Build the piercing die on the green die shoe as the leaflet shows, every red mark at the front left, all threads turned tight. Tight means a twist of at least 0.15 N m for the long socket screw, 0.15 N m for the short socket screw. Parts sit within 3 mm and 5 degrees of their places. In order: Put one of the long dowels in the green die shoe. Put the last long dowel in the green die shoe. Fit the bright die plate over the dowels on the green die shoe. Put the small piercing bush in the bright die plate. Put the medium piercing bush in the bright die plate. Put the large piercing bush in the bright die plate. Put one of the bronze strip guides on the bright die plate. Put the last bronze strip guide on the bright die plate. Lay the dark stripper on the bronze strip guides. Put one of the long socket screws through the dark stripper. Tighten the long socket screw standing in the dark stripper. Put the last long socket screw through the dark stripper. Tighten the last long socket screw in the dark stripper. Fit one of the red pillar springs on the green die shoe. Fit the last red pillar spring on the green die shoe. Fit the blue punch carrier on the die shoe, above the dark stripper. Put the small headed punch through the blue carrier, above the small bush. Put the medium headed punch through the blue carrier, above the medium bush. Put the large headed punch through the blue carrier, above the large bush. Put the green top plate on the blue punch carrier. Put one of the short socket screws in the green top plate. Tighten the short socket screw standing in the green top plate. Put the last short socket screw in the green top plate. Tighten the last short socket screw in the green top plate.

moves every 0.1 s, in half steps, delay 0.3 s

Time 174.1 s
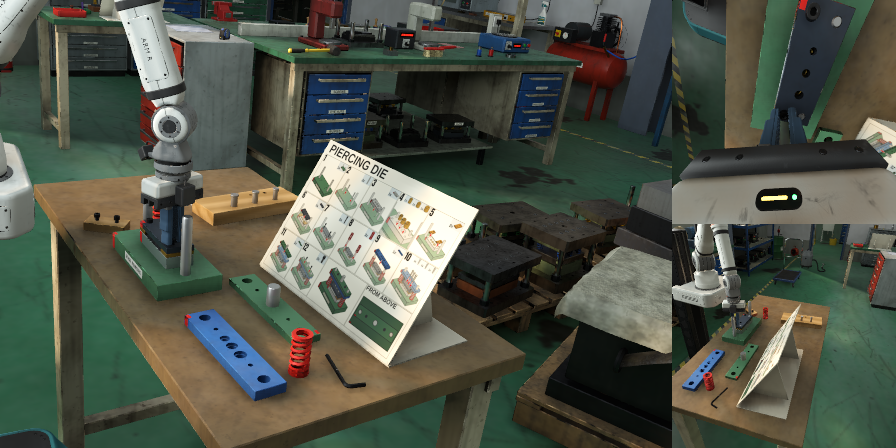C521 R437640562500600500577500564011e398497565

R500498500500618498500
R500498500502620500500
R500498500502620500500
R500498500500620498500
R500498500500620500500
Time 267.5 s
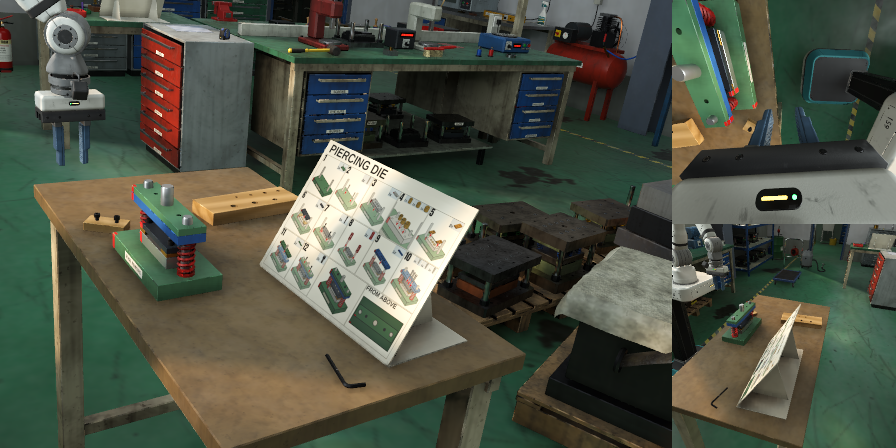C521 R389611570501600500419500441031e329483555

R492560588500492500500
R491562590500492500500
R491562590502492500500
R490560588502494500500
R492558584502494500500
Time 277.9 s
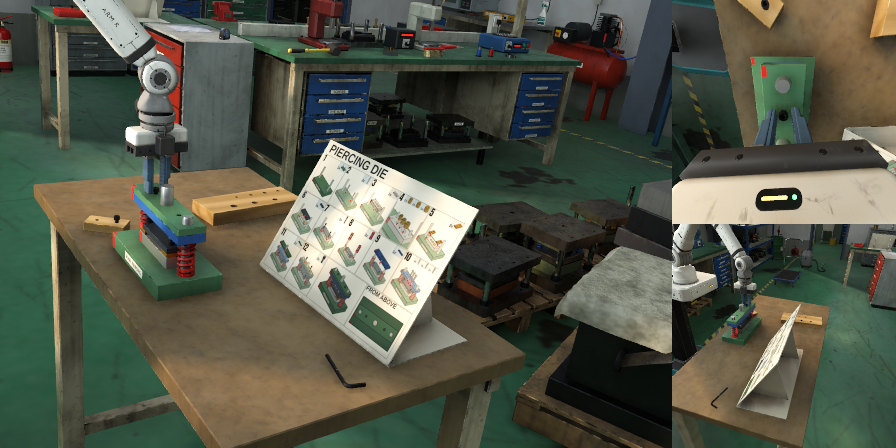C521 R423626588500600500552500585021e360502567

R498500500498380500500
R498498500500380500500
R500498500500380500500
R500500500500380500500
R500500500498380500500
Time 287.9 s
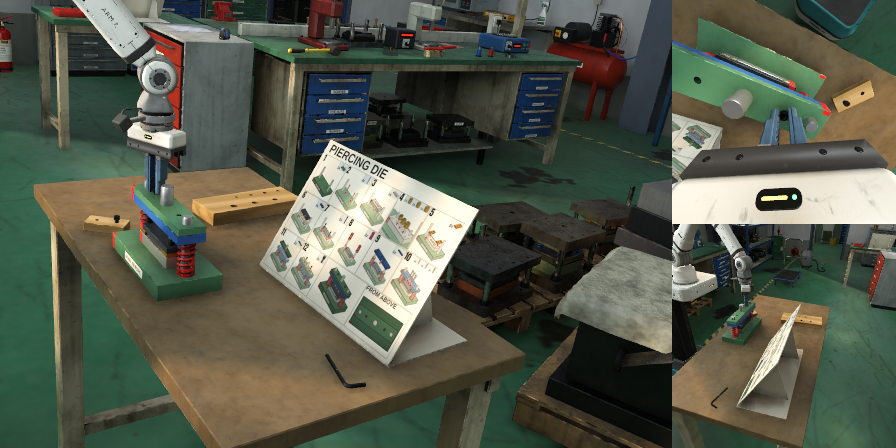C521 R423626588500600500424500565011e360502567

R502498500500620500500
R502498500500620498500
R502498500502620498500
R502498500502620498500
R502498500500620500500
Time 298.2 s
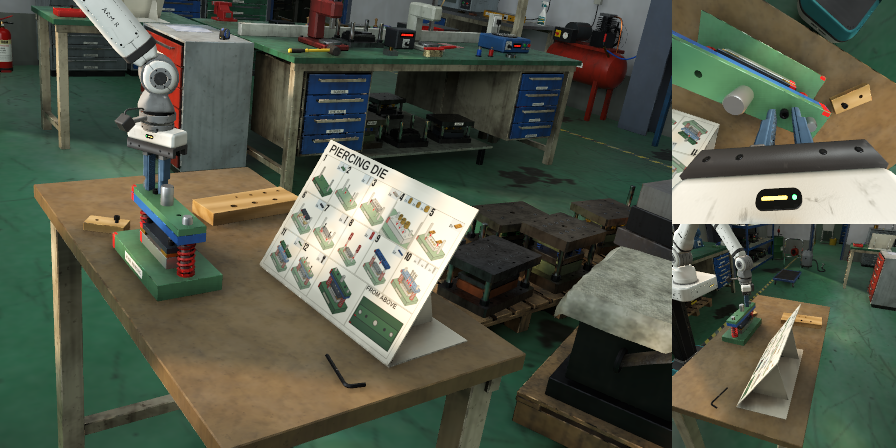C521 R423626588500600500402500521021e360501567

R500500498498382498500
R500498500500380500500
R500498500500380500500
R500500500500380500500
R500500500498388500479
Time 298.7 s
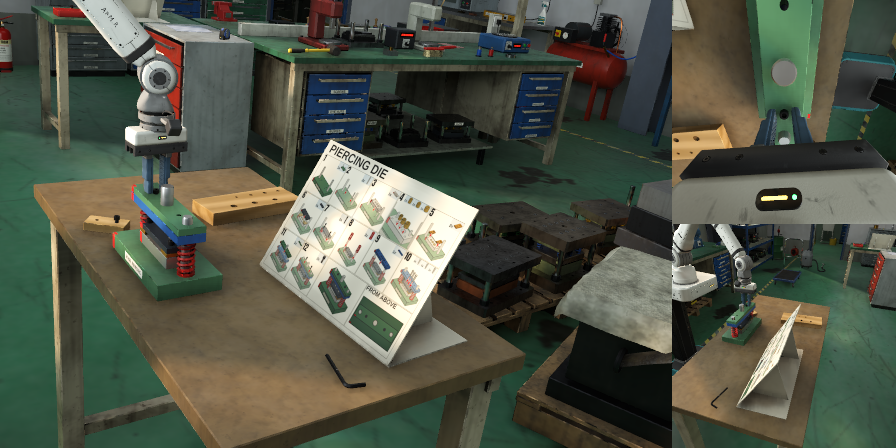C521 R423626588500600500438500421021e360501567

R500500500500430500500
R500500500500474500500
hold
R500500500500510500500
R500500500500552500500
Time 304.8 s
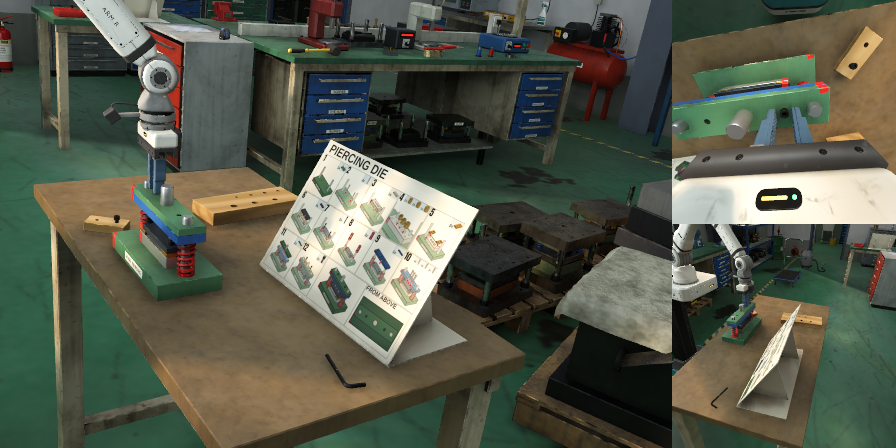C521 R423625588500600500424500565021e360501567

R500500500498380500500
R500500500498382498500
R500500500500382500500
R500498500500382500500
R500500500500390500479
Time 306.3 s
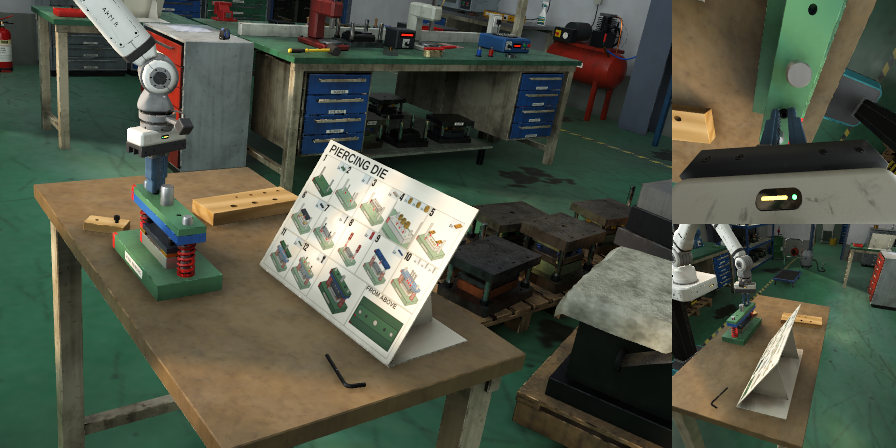C521 R423625588500600500425500434010e360501567

R500498500502610500500
R500498500500610500500
R500498500500610500500
R500498500500610500500
R500498500500610500500
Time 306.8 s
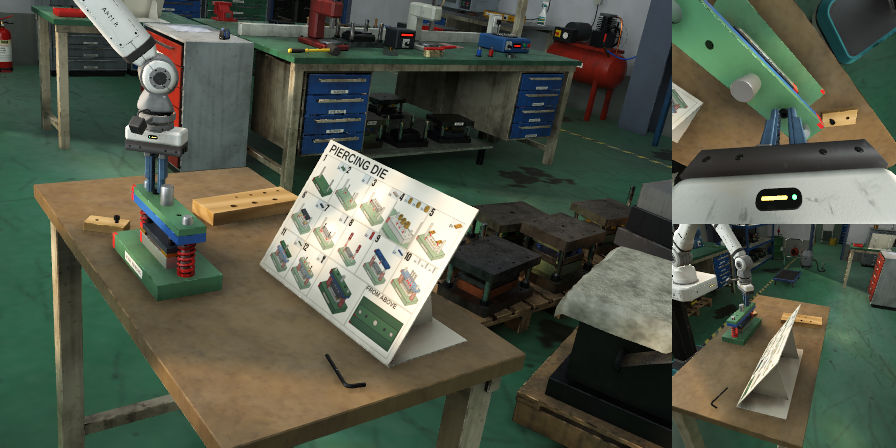C521 R423625588500600500408500540010e360501567

R500498500502610500500
R500498500502610500500
R500498500500610500500
R500498500500610500500
R500498500500610500500
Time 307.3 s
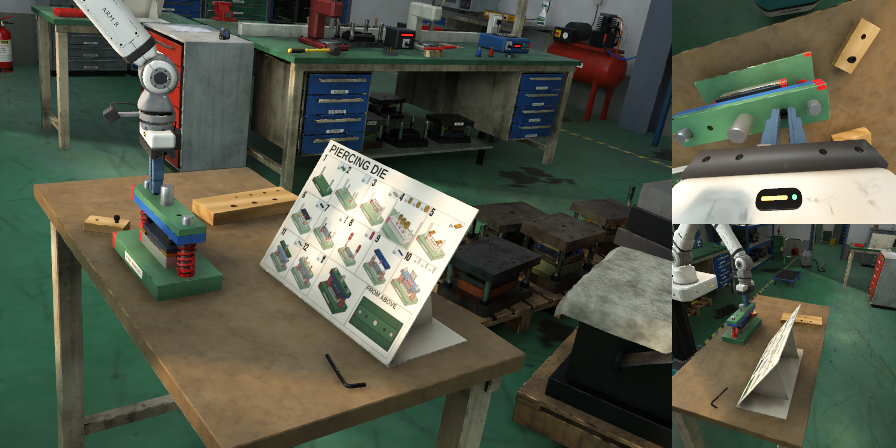C521 R423625588500600500487500599010e360501567

R500498500502610500500
R500498500502610498500
R500498500500612500500
R500498502500612500500
R500498500500612500500
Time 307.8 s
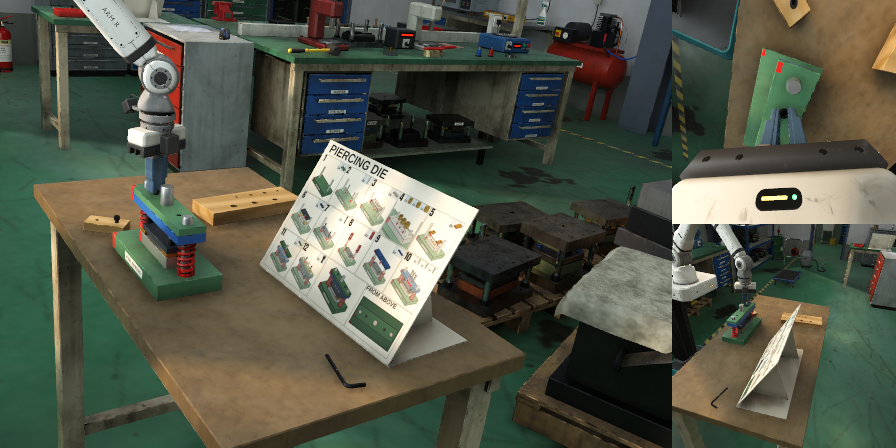C521 R423625588500600500570500571011e360501567

R500498500502604498500
R500498500502566498500
R500498498500524500500
hold
hold
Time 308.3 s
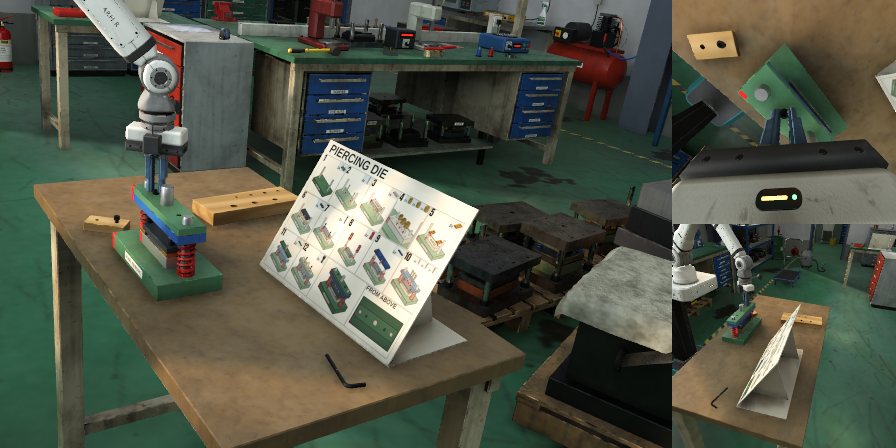C521 R423625588500600500598500480011e360501567

hold
hold
R500498500500550500500
R500498500500592500500
R500498498500570500500
R498498496500526500500
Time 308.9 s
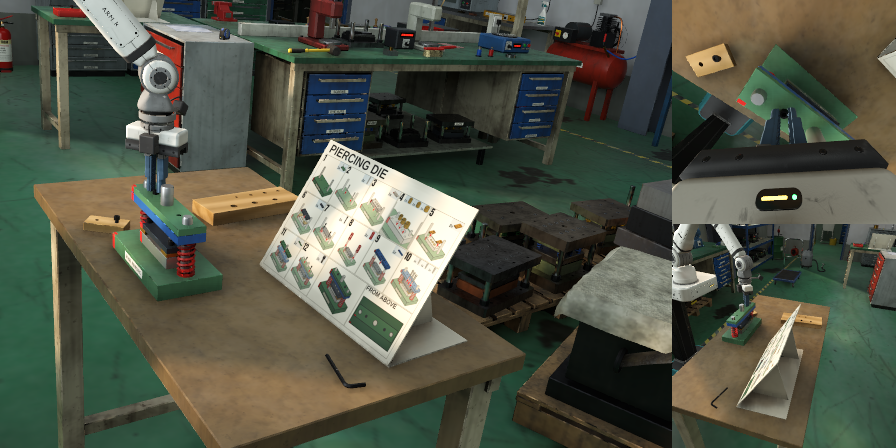C521 R423625588500600500597500474011e360501567

hold
hold
R498498498498500500511
hold
R498498498500498500500
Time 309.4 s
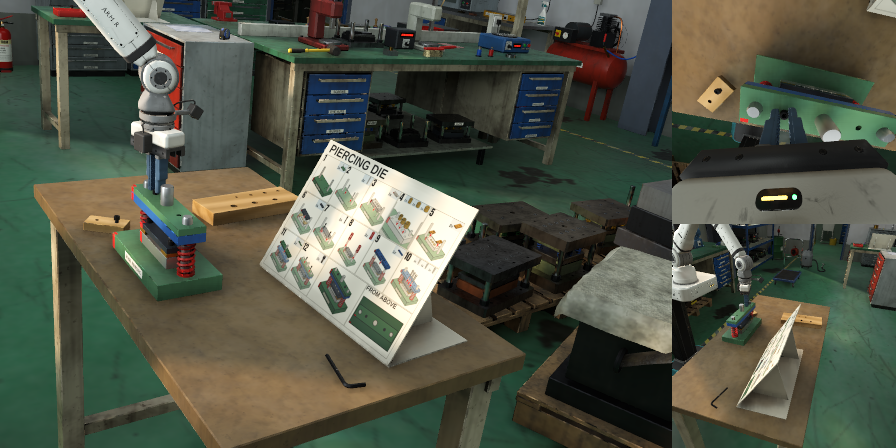C521 R424625589500600500578500437012e360501567

hold
R500492500
R500474500
R494456504500498500500
R486446510500492500500
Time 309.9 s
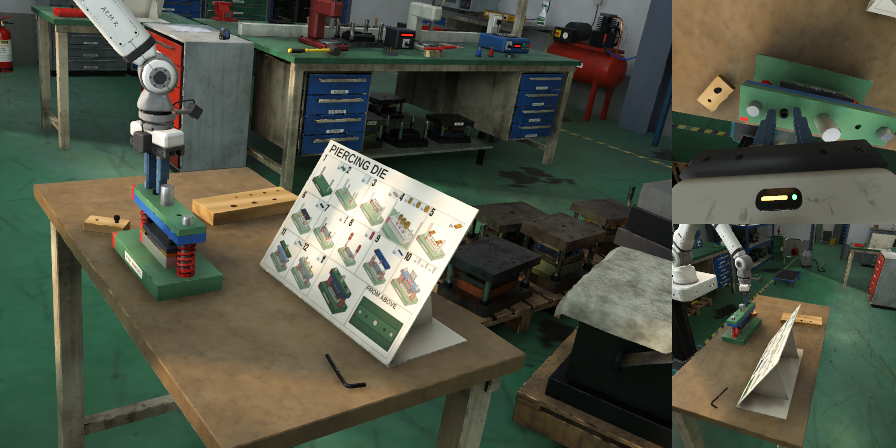C521 R423625588500600500578500438023e359501567

R479456517500482500508
R473480525500470500500
R469500529500464502500
R471508529500462502500
R473508525500462500500
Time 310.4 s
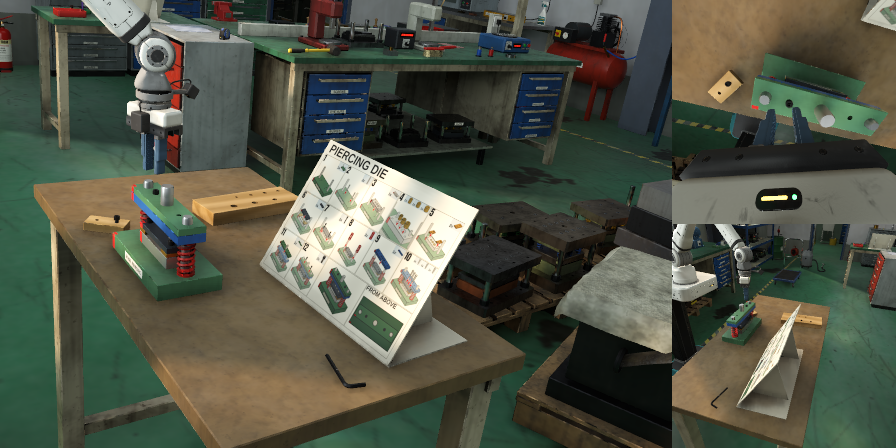C521 R420614591501600500584500445023e352496567

R475508525500462500500
R475508523500462500500
R475508521500462500500
R477508521500462500500
R477506521500462500500
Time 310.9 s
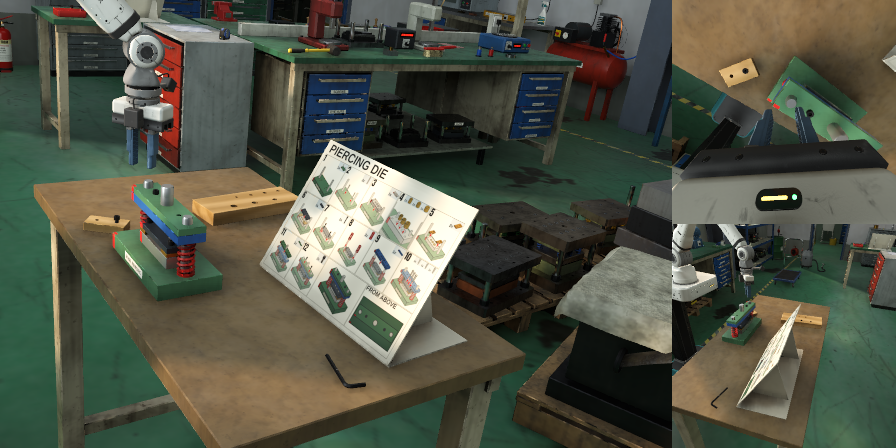C521 R413616598500600500598500478031e350495570

R477508521500462502500
R477508521500462502500
R477510521500462500500
R477510521502462500500
R477512521502462500500
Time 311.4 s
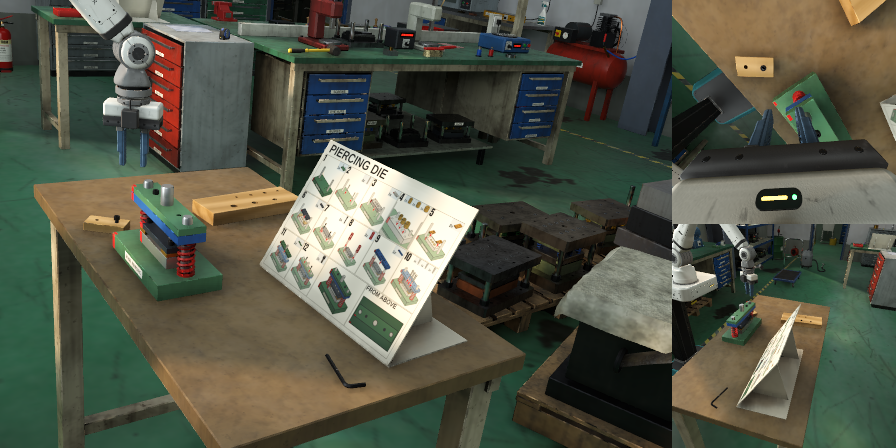C521 R406619605499600500598501518031e348495573

R477518521500462500500
R477524523500462500500
R477528523500464500500
R479542519500468502500
R481564517500474502500
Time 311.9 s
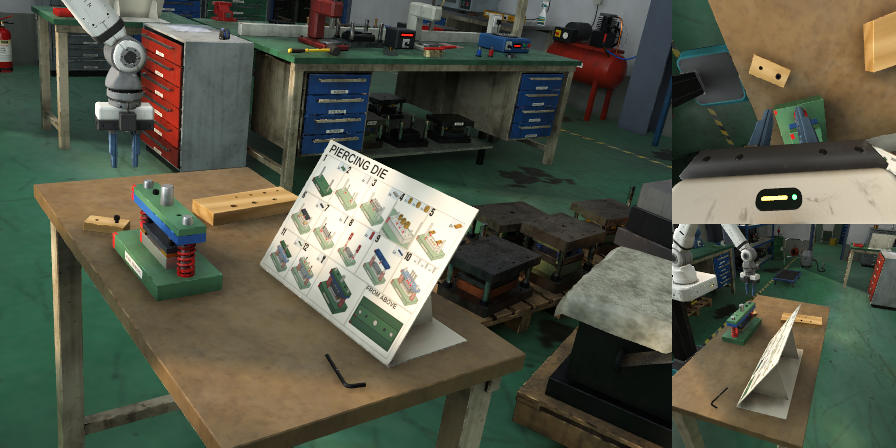C521 R401623610500600500587500549031e347496577

R488578514500484500500
R494578506
R498566502
R500548500
R500528500
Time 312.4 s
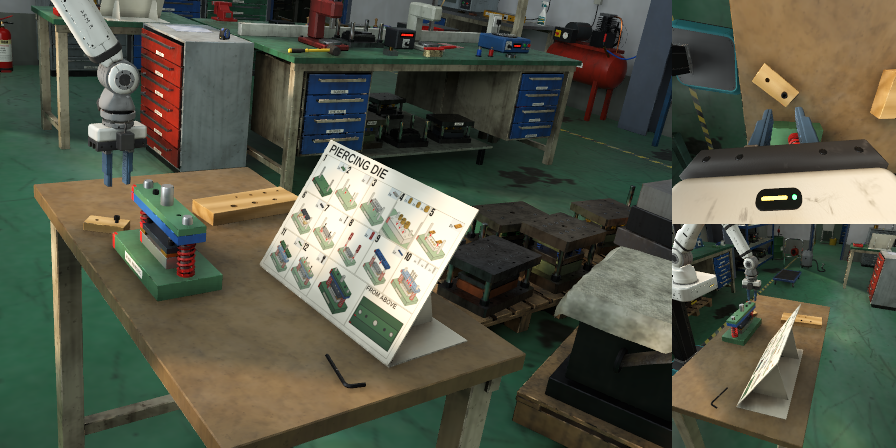C521 R396638615499600499574501568031e354504585

hold
hold
R500500500
hold
R500508500
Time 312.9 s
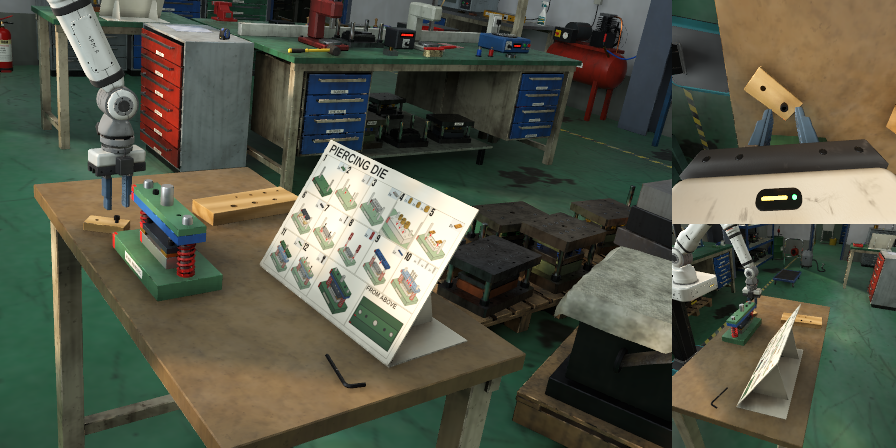C521 R396647615499600500574501567031e357508588

R500518500
R500526500
R500528500
R500522500
hold
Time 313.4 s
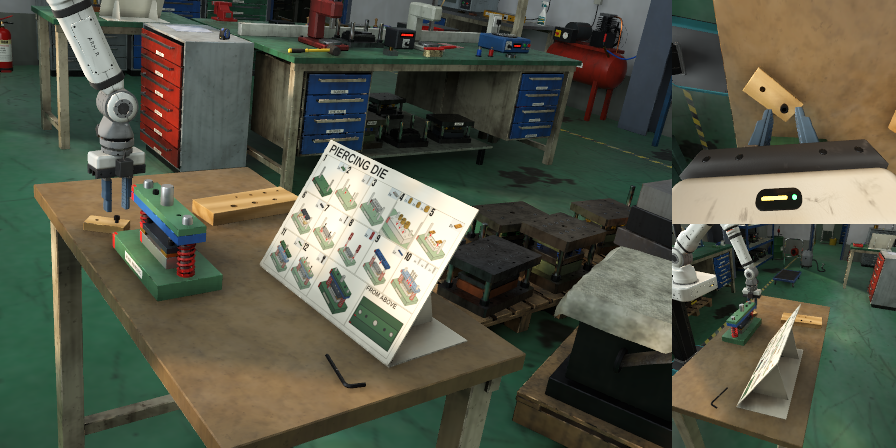C521 R396650615499600500574501567031e359510589

hold
R500500498500500500469
R500500498
hold
hold
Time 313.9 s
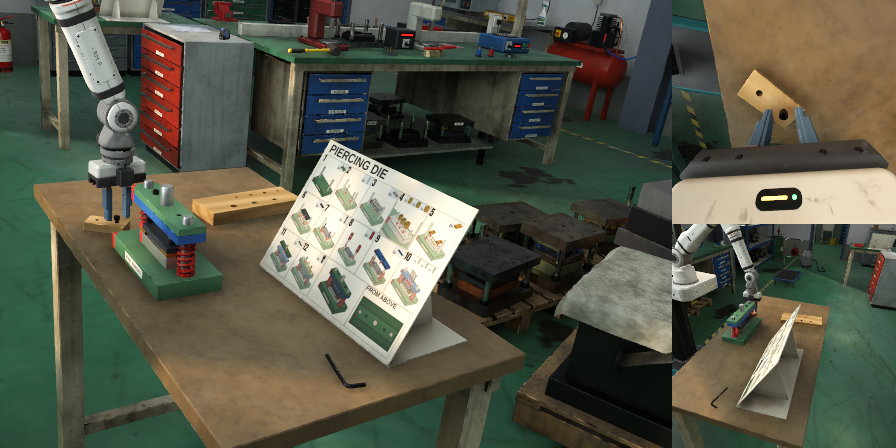C521 R396654615499600500574501567031e361512590

hold
hold
hold
hold
hold
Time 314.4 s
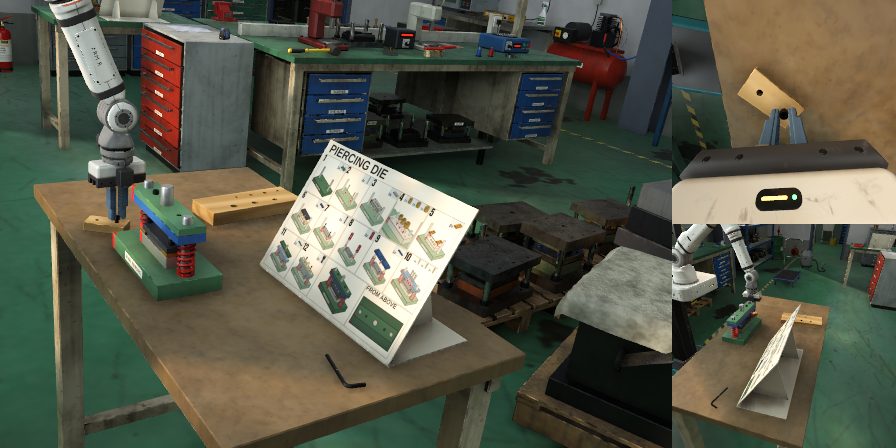C521 R396654615499600500574501567012e361512590

hold
R500502500
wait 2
R500486500
R498470500
R498450500
R502436498500496500500
R510422486500478500500
R521416475500458500500
R527422467500442500500
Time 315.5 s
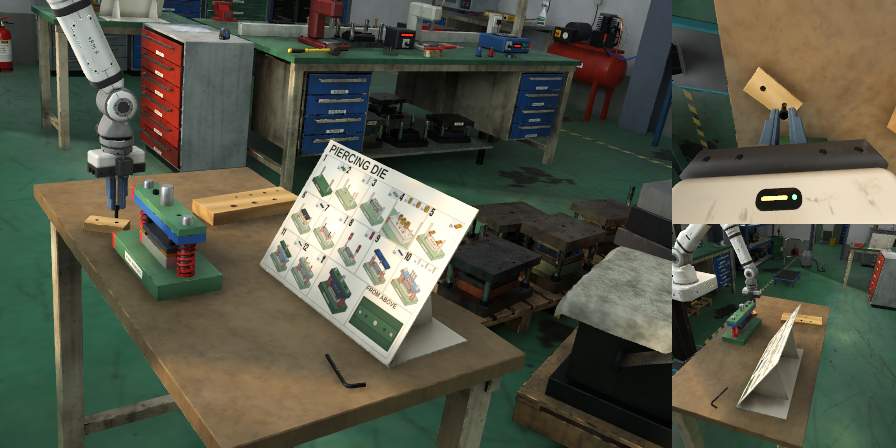C521 R396644615499600500573501568012e356506587

R531434463500432500500
R531442465500428500500
R529446467500428500500
R527450467498428500500
R527454467498428500500
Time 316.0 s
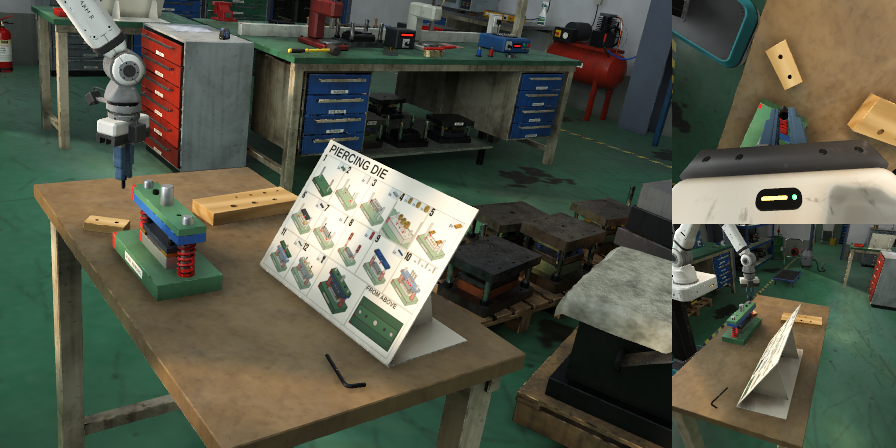C521 R404623605499600501521500598012e349496575

R527456469500426500500
R527460467500426500500
R529464465500428498500
R531468463500428498500
R533472461498426500500
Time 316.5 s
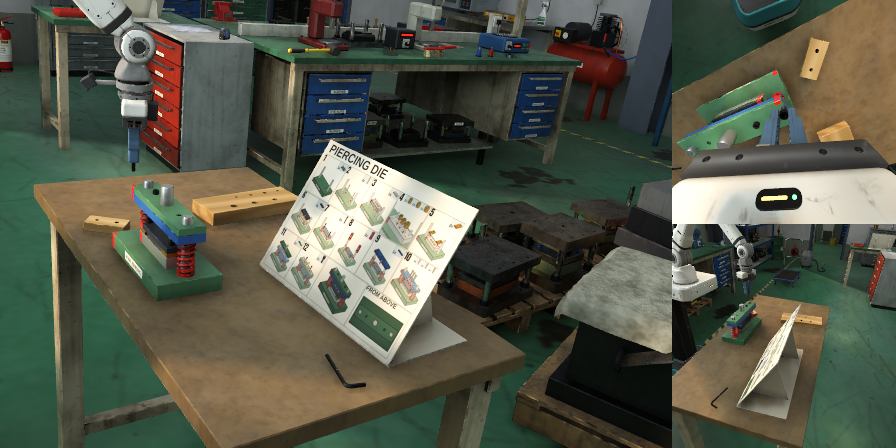C521 R411612597499600500461500592012e346493568

R535476459498426500500
R537482457500428500500
R537486455500428500500
R539492453500426498500
R541498453498426498500
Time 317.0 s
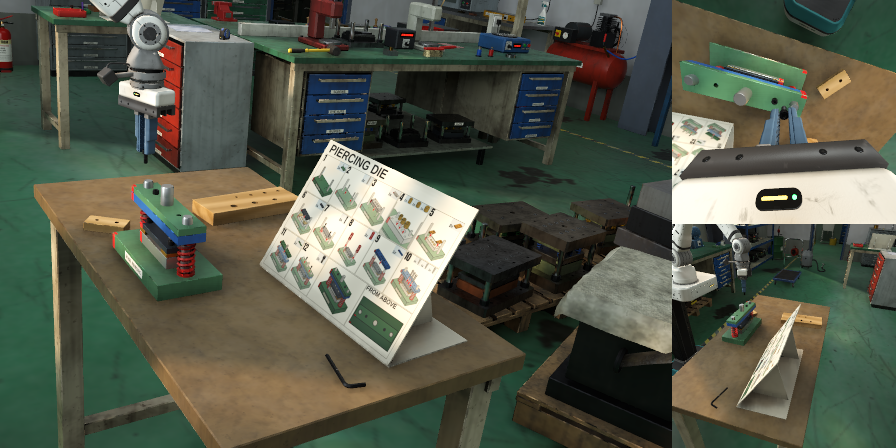C521 R420605587499600500412499547012e348492563

R543504449498428500500
R548510445498428500500
R550520441500428500500
R550528441500432498500
R537544455500450498500
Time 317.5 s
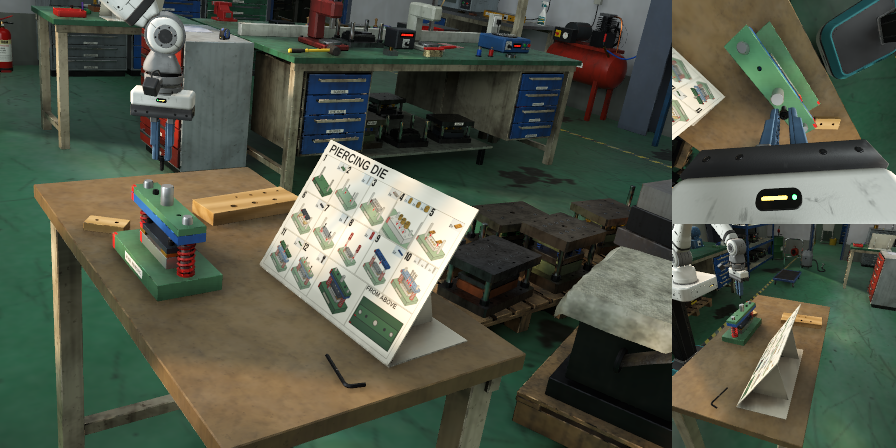C521 R431605573500600500402500480012e355496558

R523556473498472498500
R510550488498488500500
R504536496500496500500
R500518500
R498506500
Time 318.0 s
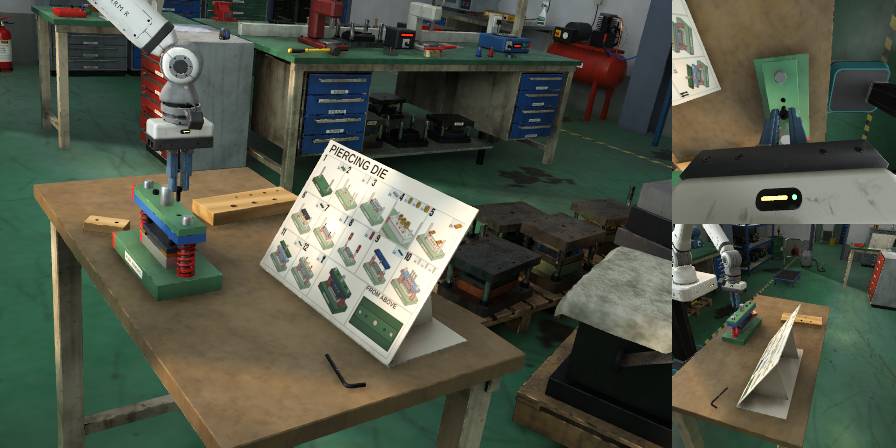C521 R440618563500600499417499444012e365503555

hold
hold
R500504500498500500500
R502510502496500498500
R502512502
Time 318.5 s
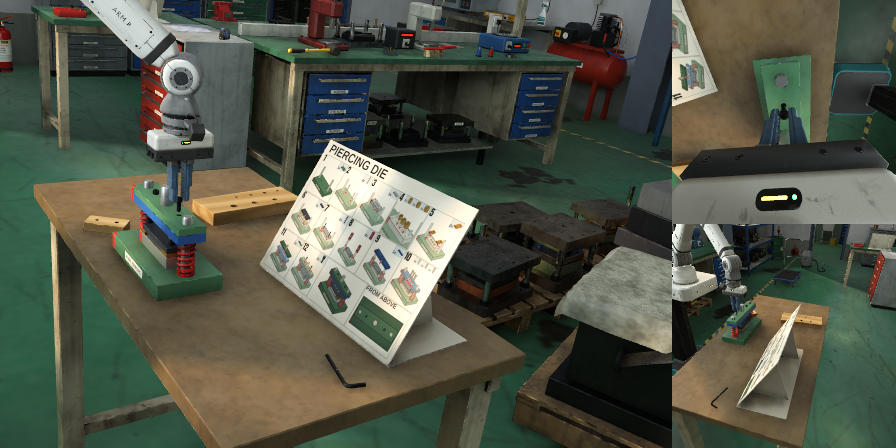C521 R440619563500600500417500444012e366504555

R500510500
R498510500
R498512500
R500516500
R500518500
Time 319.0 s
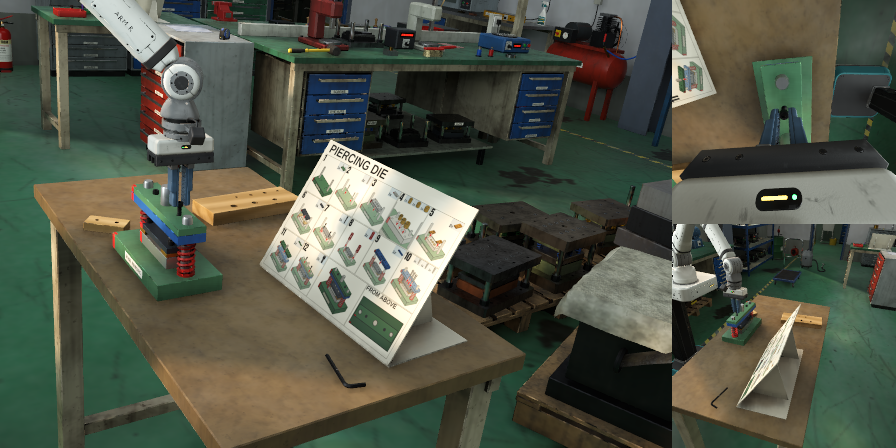C521 R440622563501600498417500444012e367505556

R500512500
hold
hold
R500506500502550500500
R500506500502600498500
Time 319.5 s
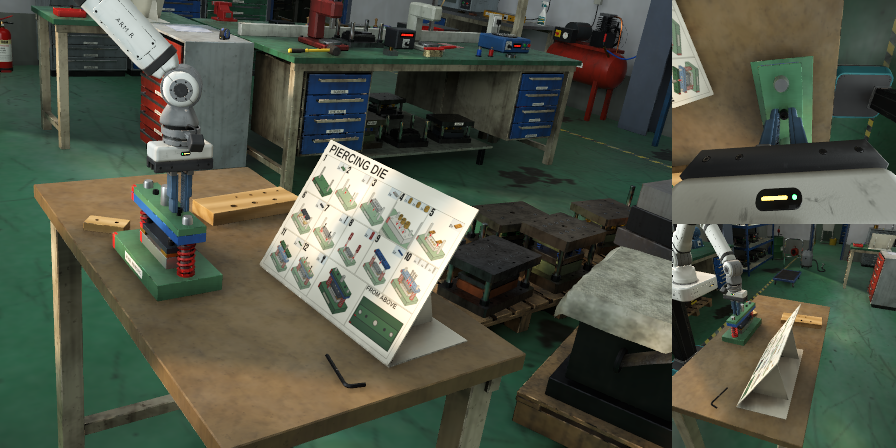C521 R440625563501600498417500444012e368506556

R500506500502618498500
R500506500502620498500
R500506500502622498500
R500506500502622498500
R500506500502622498500
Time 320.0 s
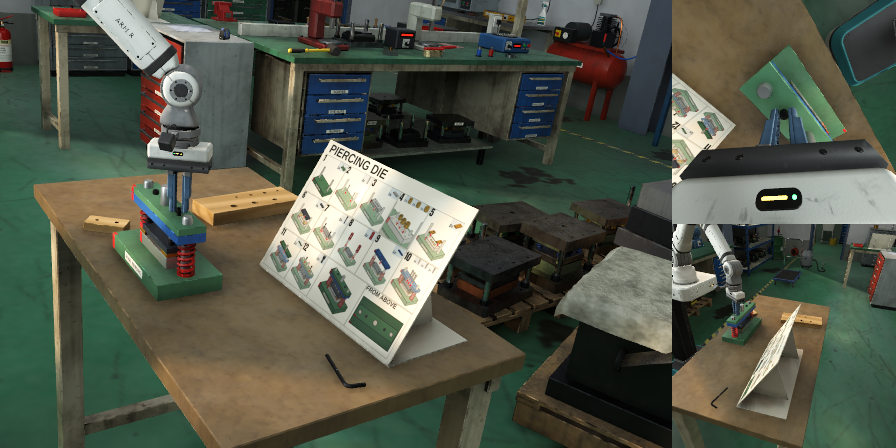C521 R440625563501600498402501521012e368507556

R500506500502622498500
R500504500502620498500
R500504500502620498500
R500504500502622498500
R500504500502622498500
